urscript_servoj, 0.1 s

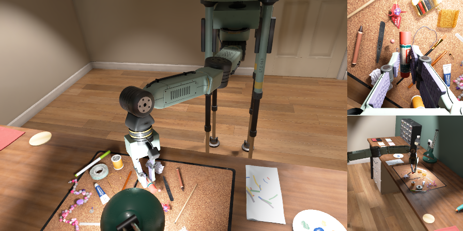R joints 0 97 81 32 -81 -93 102, 941 -188 74, 16 2 -99, 72 -68 11, 19. Torso joints 541. Camera 1369 67 636, -77 -27 -58, -27 96 -8
servoj([-0.0036, 1.6992, 1.4192, 0.5614, -1.4076, -1.6305, 1.7741])
rq_move(214)
set_torso([0.541])

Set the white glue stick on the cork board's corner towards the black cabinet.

servoj([-0.0187, 1.7020, 1.4144, 0.5853, -1.4101, -1.6402, 1.7653])
rq_move(226)
